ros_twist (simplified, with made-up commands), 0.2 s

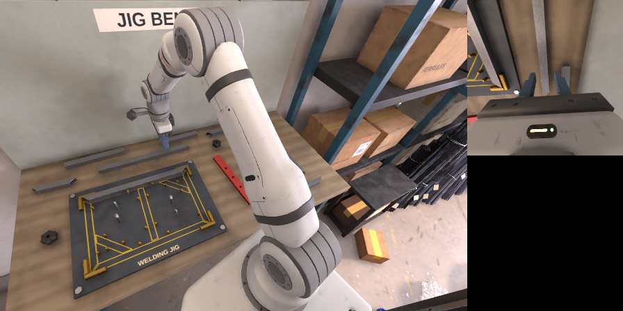R 655 -29 55, 0 0 -100, 98 -20 0, 38. Base. Camera 57 222 671, 46 -51 -73, -64 -76 12

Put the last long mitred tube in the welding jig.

twist: {linear: {x: 0.007, y: 0.046, z: -0.008}, angular: {x: 0.00, y: 0.00, z: 0.00}}
gripper: {position: 0.038}
cmd_vel: {linear: {x: 0.000, y: 0.000}, angular: {z: 0.00}}
